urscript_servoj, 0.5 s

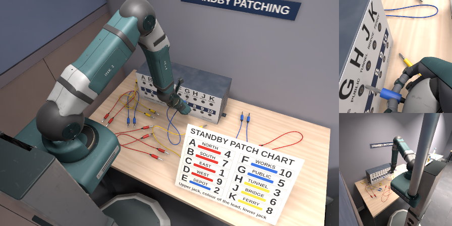R joints 19 56 117 -20 103, 556 -140 130, 66 39 -64, -14 -77 -62, 2, tips 19 35 106, 21 58 110, 6 46 62. Torso joints 792. Base. Camera -154 -431 963, 58 30 -76, 41 -91 -5
servoj([0.3317, 0.9777, 2.0334, -0.3549, 1.8061])
rq_move(249)
set_thumb([0.019, 0.035, 0.106])
set_index([0.021, 0.058, 0.110])
set_middle([0.006, 0.046, 0.062])
set_torso([0.792])
set_base([0.000, 0.000, 0.0000])

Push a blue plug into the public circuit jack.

servoj([0.3357, 0.9729, 2.0233, -0.3301, 1.7119])
rq_move(255)
set_thumb([0.021, 0.045, 0.101])
set_index([0.021, 0.046, 0.102])
set_base([0.000, 0.000, 0.0001])
